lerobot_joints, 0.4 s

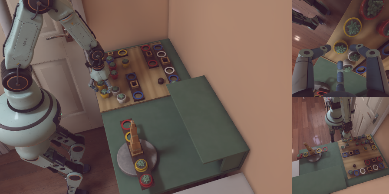R joints -15 19 135 -5 20 6, 315 90 79, 0 0 -100, 97 25 0, 55, tips 0 -35 146, 31 18 147, -31 18 146. Torso joints 292. Base. Camera 473 -900 1130, 4 65 -76, 99 -11 -4
{"j1.pos": -15.2, "j2.pos": 18.6, "j3.pos": 135.0, "j4.pos": -5.0, "j5.pos": 19.8, "j6.pos": 5.6, "grip.pos": 39, "thumb_x.pos": 0.0, "thumb_y.pos": -35.4, "thumb_z.pos": 146.1, "index_x.pos": 30.7, "index_y.pos": 18.0, "index_z.pos": 146.5, "middle_x.pos": -30.9, "middle_y.pos": 17.7, "middle_z.pos": 146.4, "t1.pos": 292.3, "forward.pos": 0.0, "left.pos": 0.0, "turn_left.pos": 0.0}

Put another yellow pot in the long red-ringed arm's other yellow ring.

{"j1.pos": -15.5, "j2.pos": 23.7, "j3.pos": 134.9, "j4.pos": -6.8, "j5.pos": 14.7, "j6.pos": 7.7, "grip.pos": 30, "thumb_x.pos": 0.0, "thumb_y.pos": -30.4, "thumb_z.pos": 146.1, "index_x.pos": 26.7, "index_y.pos": 15.0, "index_z.pos": 146.5, "middle_x.pos": -26.1, "middle_y.pos": 15.3, "middle_z.pos": 146.4, "t1.pos": 292.3, "forward.pos": 0.0, "left.pos": 0.0, "turn_left.pos": 0.0}
